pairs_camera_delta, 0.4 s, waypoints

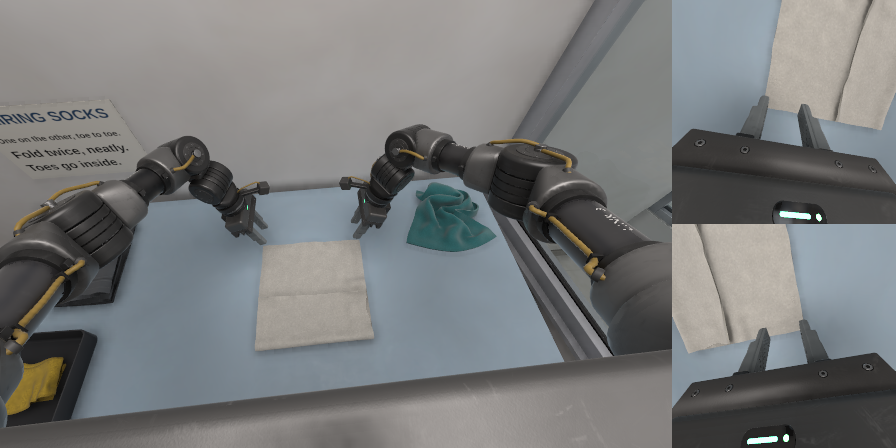R 56 8 842, -34 59 73, -7 -79 60, 41. L -199 24 832, 35 55 76, 7 80 -60, 40. Base. Head -6 56. Camera 1623, 0 -56 -83

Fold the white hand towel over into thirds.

R: position x=+0 y=+41 z=+63 | L: position x=-1 y=+41 z=+63
